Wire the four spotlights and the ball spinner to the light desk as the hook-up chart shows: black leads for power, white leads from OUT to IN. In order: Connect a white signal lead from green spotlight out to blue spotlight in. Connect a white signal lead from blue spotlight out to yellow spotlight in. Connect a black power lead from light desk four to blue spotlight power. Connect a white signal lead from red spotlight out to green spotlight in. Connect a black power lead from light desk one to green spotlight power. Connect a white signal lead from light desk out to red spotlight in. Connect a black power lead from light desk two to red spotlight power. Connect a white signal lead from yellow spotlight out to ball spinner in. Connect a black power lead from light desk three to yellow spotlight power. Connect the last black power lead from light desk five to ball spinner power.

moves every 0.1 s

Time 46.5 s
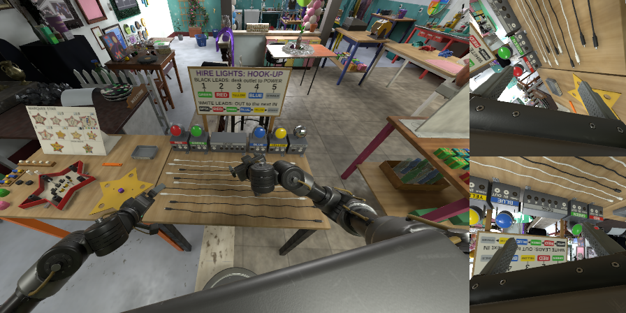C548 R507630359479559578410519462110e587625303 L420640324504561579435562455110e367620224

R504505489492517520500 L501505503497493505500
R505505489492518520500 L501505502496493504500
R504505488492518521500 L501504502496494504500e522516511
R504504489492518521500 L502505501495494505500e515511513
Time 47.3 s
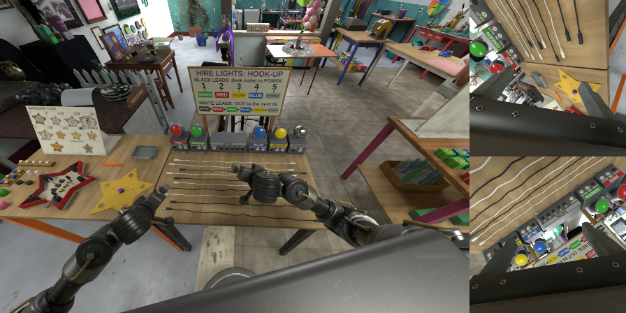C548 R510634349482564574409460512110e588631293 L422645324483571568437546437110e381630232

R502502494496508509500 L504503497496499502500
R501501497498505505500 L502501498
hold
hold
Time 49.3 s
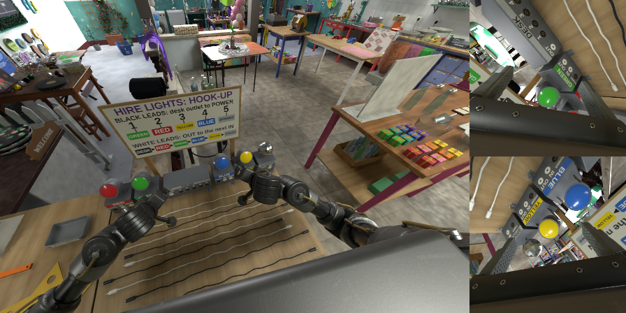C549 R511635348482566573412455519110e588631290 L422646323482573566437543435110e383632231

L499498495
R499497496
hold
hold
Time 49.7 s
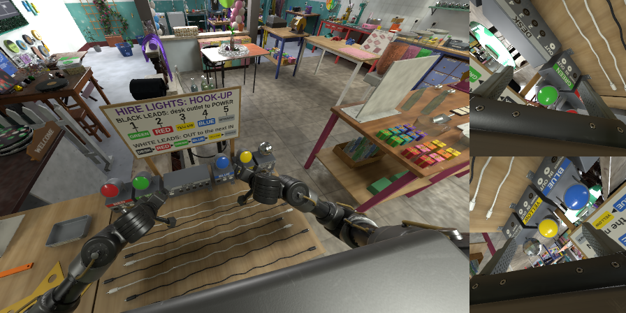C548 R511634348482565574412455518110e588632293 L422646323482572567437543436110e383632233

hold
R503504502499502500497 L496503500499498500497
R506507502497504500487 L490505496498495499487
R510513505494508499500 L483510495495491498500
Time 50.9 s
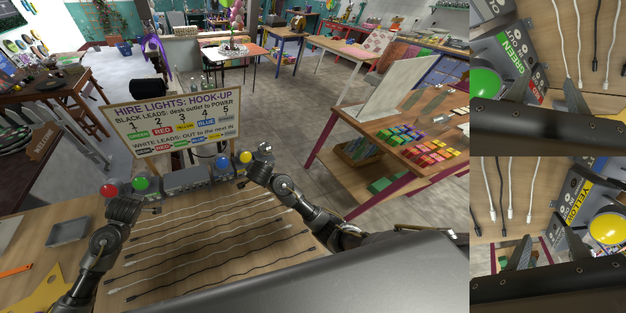C548 R527658358515586549432473568055e578637287 L394663317465588531481526405055e394638229

R517524510491515498489 L471518493492484497489
R517524510490515499500 L471518493492484497500
R517524509490515499490 L472518493492484498490
R516524509490515499500 L471517493491484498500
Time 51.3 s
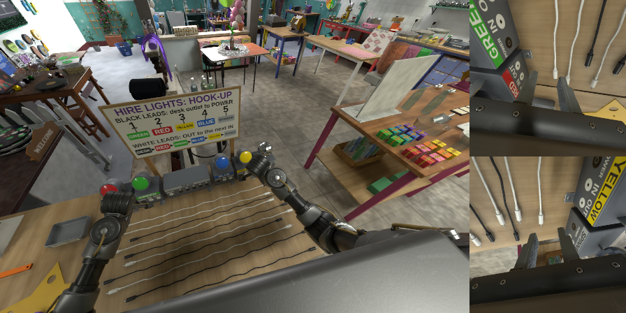C548 R535668362526591532449485584034e572637289 L382671314463592511505514401034e396638232

R516523509491514498491 L472517493491485497490
R515522509491513498500 L474516493492486497500
R514520508492513499496 L476514494493487498497
R510514506494510500500 L482510495495490499500
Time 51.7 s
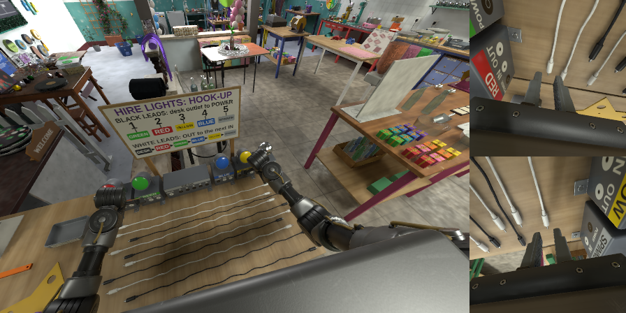C548 R541678365532594514466498594021e567635293 L371678312467594493526502403021e396638238

R506508503496506499500 L489507496497494500500
R503503501 L495503498499497500500
R501501499
hold
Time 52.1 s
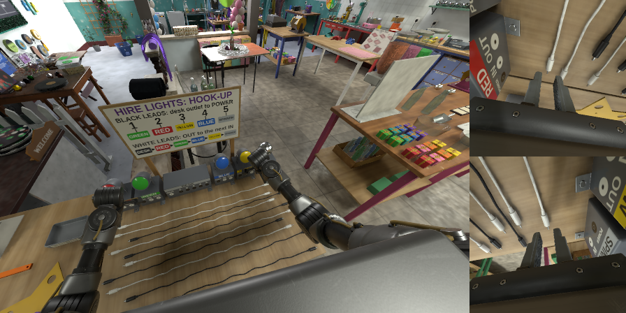C548 R542679366533594510470500595021e566634295 L369679311467594490529500404021e396637240

R500500500
R500501500 L500501500
R500506500 L499506500500499500500
R499513499500500501500 L499512499
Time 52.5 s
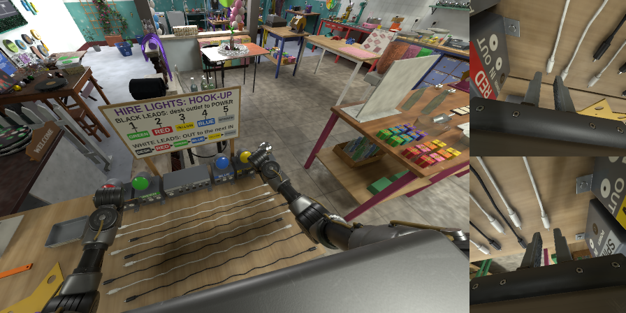C548 R542681366533594510469500595021e566634295 L369681311467594490530500405021e396637240

R499517499 L500517498
R499519499 L501519498
R500517499 L501517499
R500513500 L500513500
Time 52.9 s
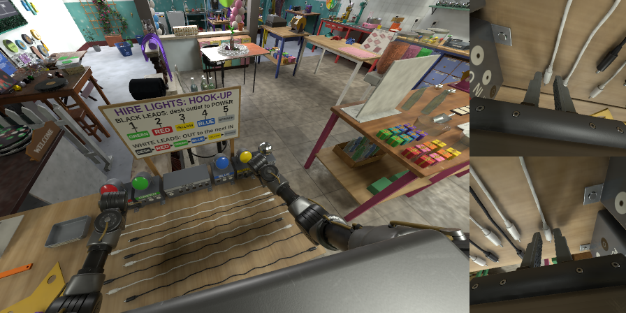C548 R542689366532594510469500595021e565635294 L369688310467594490530500405021e397638239

R500508500 L500509500
R500504500 L500505500
R500502500
hold
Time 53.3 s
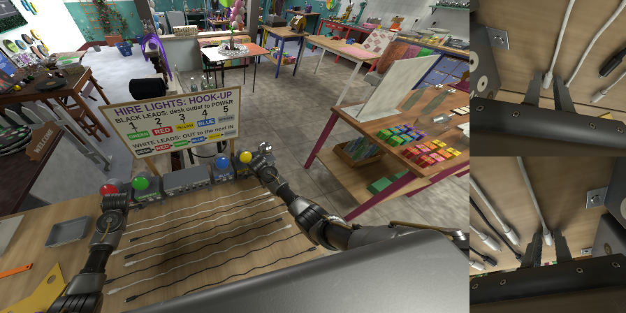C548 R542690366532594510469500595021e565635294 L369690311467594490530500405021e398638239

hold
R500500500500500500479 L501500500500500500479
hold
L500500500
hold
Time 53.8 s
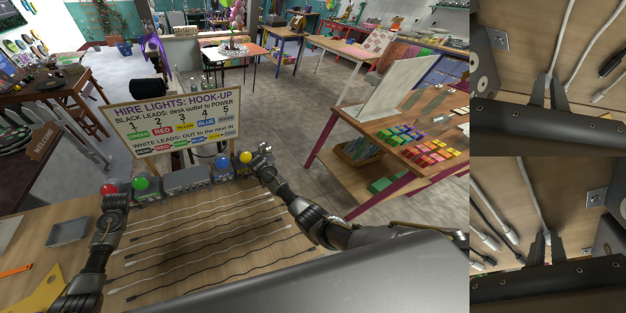C548 R542690366532594510469500595011e565635294 L369690310467594490530500405010e398638239

hold
hold
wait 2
R500495499 L500495500
R499490499 L501490500
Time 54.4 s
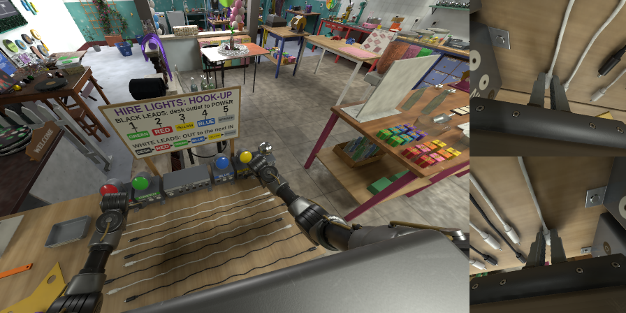C548 R541689366532594510469500595010e565635294 L369689311467594490530500405010e398638239

R497484499500498500500 L502484500500502500500
R495480498500495500500 L505480501500504500500
R491479496500490500500 L508479502500509500500
R488481495500486500500 L510481502499514500500
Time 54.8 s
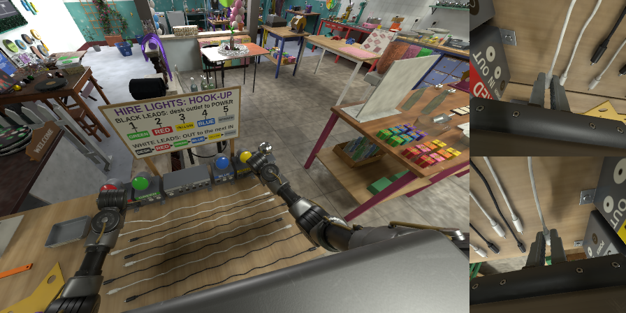C548 R538681365531594514459500591010e566635293 L372681311466594493520500402010e396638238

R485482494500483500500 L512483502499517500500
R484484493500482500500 L513484503500518500500
R483485492500481500500 L514484503500519500500
R483485493500481499500 L514485503500519500500
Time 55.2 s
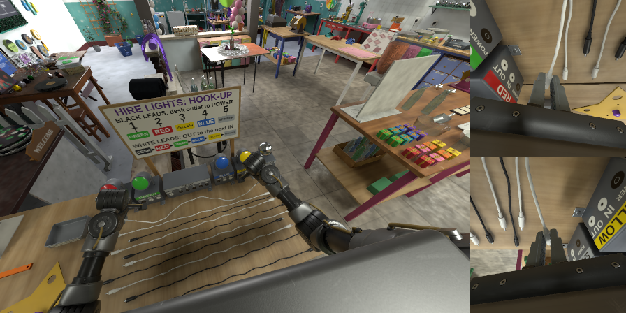C548 R531674362526594522436500577010e565637290 L377674313466594502493500400010e398639236

R483484493500481499500 L515485503500519500500
R483485492500481500500e489505491 L515485503500519500500
R482485492500481500500 L514484504500519500500
R482486493500481500500 L514485504500519500500e517506500
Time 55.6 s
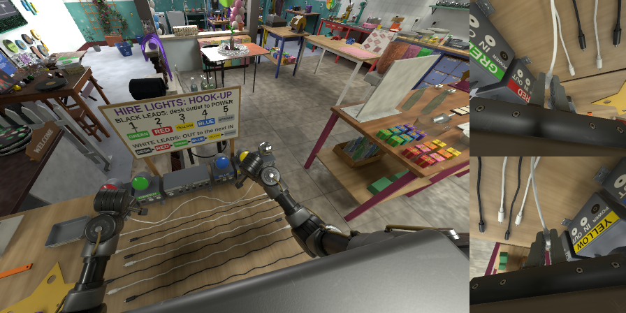C548 R524667359519594529417500555010e561639287 L383667314468594512465500406010e401640234

R481489494500482500500 L515489505500519500500e519505501
R480493495500482500500 L516493506500519500500e517505501
R478496496500481500500 L516496509500519500500e515504502
R476498497500481500500 L516499510500519500500
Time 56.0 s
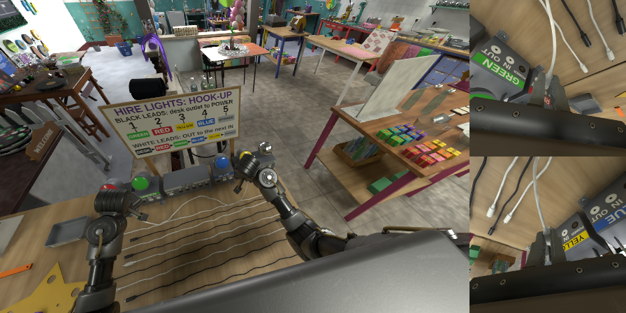C548 R515664356510594533405500530010e556640284 L390664317473594521439500420010e409643234

R475499497500481500500 L515500510500518500500
R475500497500481500500 L516500510500518500500
R476500496500481501500 L516500510500519500500
R476500496499481500500 L516500510500519500500
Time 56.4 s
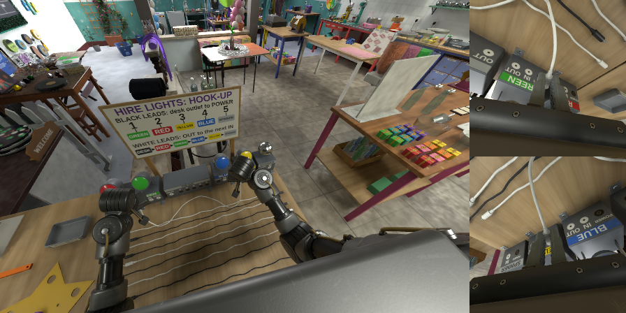C548 R504664355500594535400500502010e551640282 L397664321480594527420500440010e417644236

R476500496500481500500 L517500510500519500500
R477501497500481500500 L516500509500518500500
R478506497500483500500 L515505510500516500500
R480512499500487500500 L513511510500514500500
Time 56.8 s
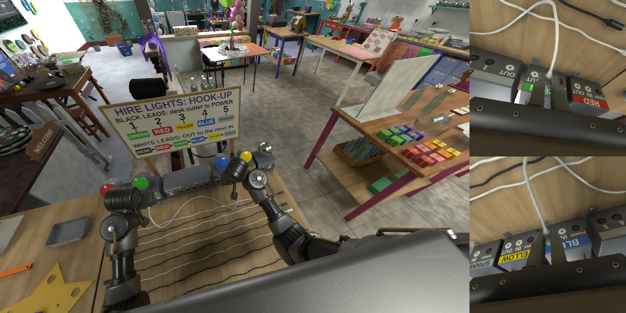C548 R494666354492594533403501475010e544640281 L404666326487594532407500463010e427645239

R483521503500491501500 L509522511500509500500
R487529507 L505530512501504500500
R491531508500499500500 L502531512
R494528509 L500528511
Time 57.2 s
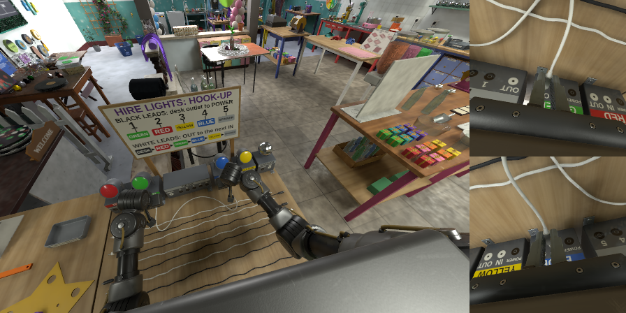C548 R489678357490594533405501470010e548638286 L406678331489594533405500469010e426645238

R496518508 L499518509500500500500
R497509505500500501500 L500509505
R499503503 L500503502
hold
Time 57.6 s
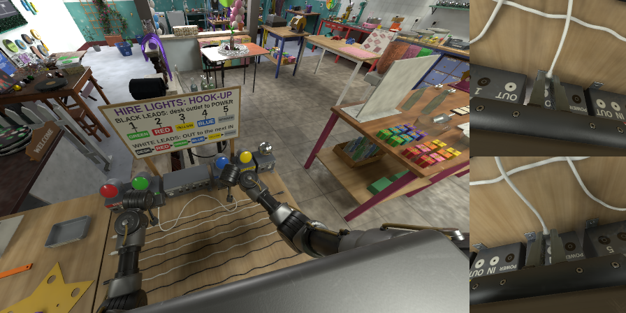C548 R488682359489594532405500470010e549637289 L406682333489594533405500469010e424645240

hold
hold
R499500502 L499500502
R498500504 L498500504500500499500
R498500506 L498500506
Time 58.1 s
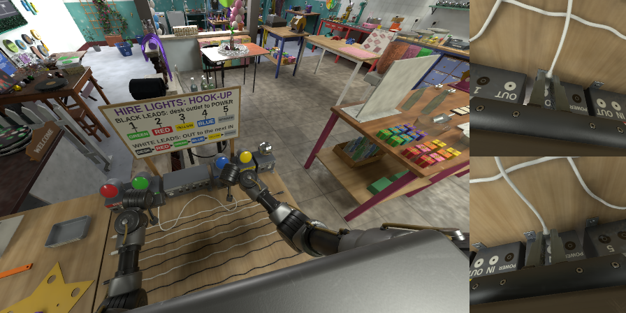C548 R487682360489594533405500470010e549636290 L405682334490594533405500469010e425644241

R498500507 L498500507
R498499507 L498500506
R498499505 L498500505
R499499503500500500500
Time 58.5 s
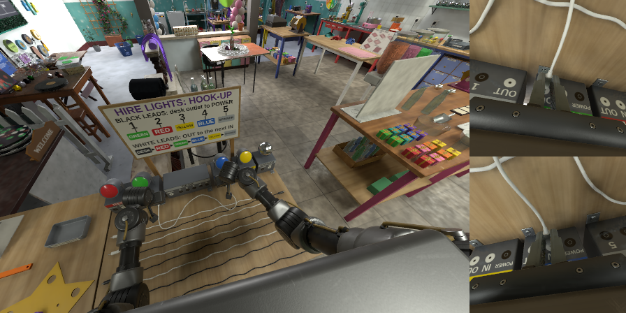C548 R487682362490594532405500469010e547635292 L404682336490594532405501469010e425644243

hold
R499500502
hold
R499499503 L499500503
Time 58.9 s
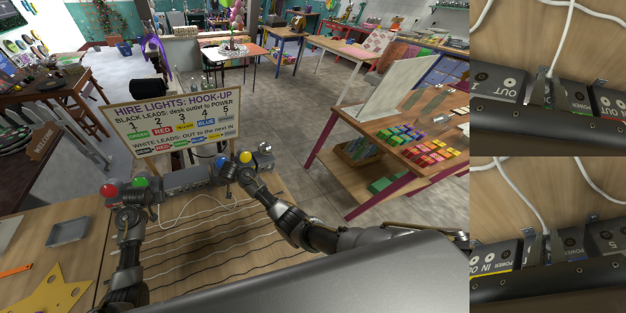C548 R486682363490594532405500469010e547635293 L404682336490594532405501469010e425644244

R498499507 L497499507
R496499512 L496499512
R495500514 L495500514
R495500515 L495500515501500501500
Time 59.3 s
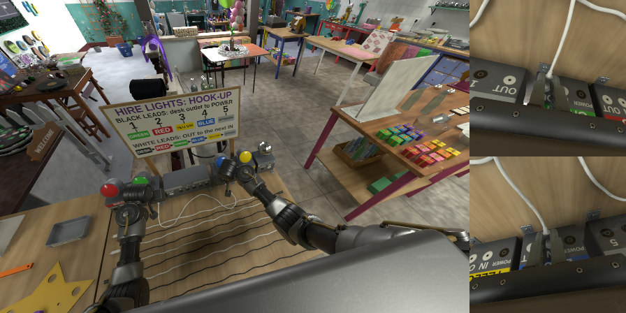C548 R485682366490595531405500469010e545633296 L403682339490595531405500469010e423643248

L495500515
L496500510
R497499507 L497500507
R499499503 L499500503
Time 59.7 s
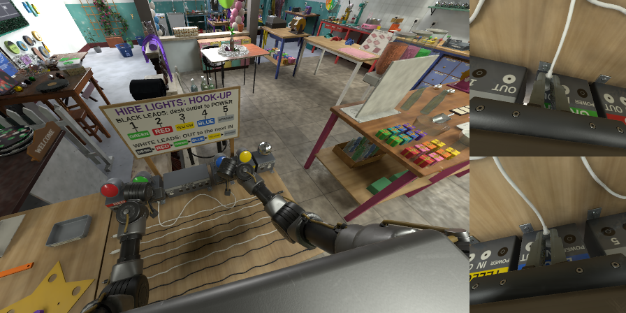C548 R485682366490595531405500469010e544633297 L403682340490595531405500470010e423643249

R500499500 L500500501
R500499498 L500500499
R500499498 L500500499
hold
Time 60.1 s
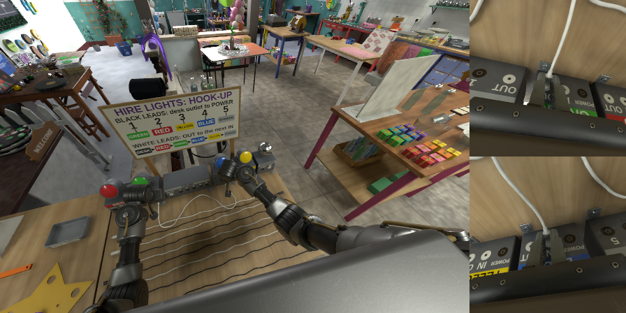C548 R486682364490594532405500470010e546634294 L404682338490594532405500469010e424643245

hold
L500500498
R500499498500500500511 L500500498500500500511
R500499499 L500500499
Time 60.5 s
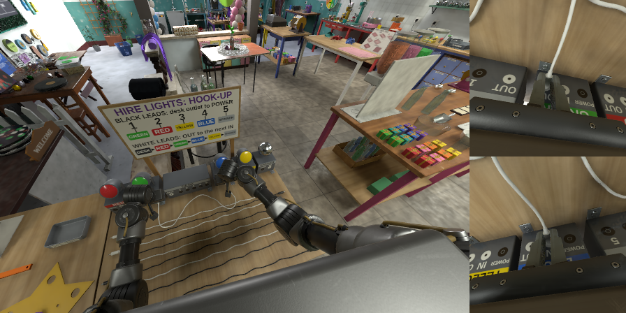C548 R486682364489594532405500470010e547634294 L404682338490594532405500469010e424643245

hold
L499499500
L500499500
R500498499 L501497499
